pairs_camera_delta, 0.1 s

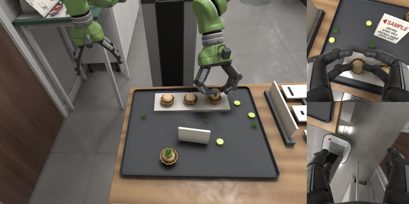R -192 -135 730, 10 67 73, -94 29 -14, 126, tips 18 -74 147, 18 74 147, -18 74 147, -18 -74 147. L 197 -22 634, 17 96 23, -98 19 -4, 21, tips 18 18 130, 18 -18 131, -18 -20 131, -18 20 131. Base. Camera 1413, -10 -67 -73

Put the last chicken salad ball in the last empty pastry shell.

R: position x=+0 y=+0 z=+0 rotation rx=-0.1 ry=+0.0 rz=+0.0 | L: position x=+0 y=+1 z=+1 rotation rx=+0.0 ry=-0.1 rz=-0.1 grip=-1 index index_x=+0 index_y=+0 index_z=-1 middle middle_x=+0 middle_y=+7 middle_z=-3 ring ring_x=+0 ring_y=-7 ring_z=-3 | base forward=+0 left=+0 turn_left=+0.0
